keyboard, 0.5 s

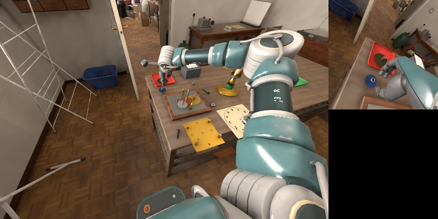R -7 411 560, 1 100 -1, -6 1 100, 29, tips 15 25 125, 24 69 125, 7 69 125, -10 40 66, -21 39 59. Base. Head -20 50. Camera 1354, 0 77 64, 100 0 0

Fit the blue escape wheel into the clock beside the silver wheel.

> a6 f9 w8 q5
